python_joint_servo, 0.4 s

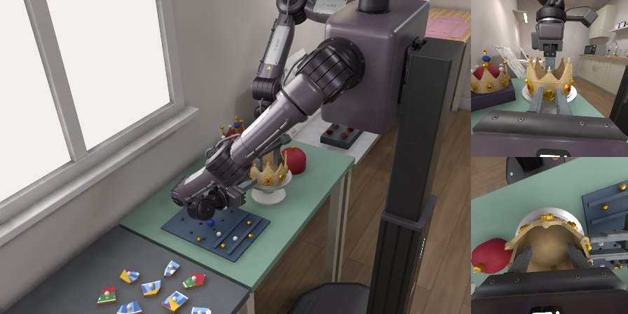R joints 97 -2 -132 101 -47 -1 -157, 351 7 119, 0 -1 -100, 22 98 -1, 71. L joints 39 31 -79 46 -74 71 150, 370 91 113, -22 -98 0, -97 21 -7, 23. Torso joints 858. Base. Camera -296 1084 966, 49 -68 -54, -83 -56 -5
right.servo_j([1.686, -0.032, -2.310, 1.768, -0.827, -0.021, -2.744])
right.gripper.move(0.071)
left.servo_j([0.685, 0.538, -1.380, 0.801, -1.284, 1.240, 2.624])
left.gripper.move(0.023)
torso.move(0.858)
base.move(0.000, 0.000, 0.000)

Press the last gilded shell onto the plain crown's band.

left.servo_j([0.679, 0.540, -1.370, 0.808, -1.284, 1.229, 2.624])
left.gripper.move(0.021)
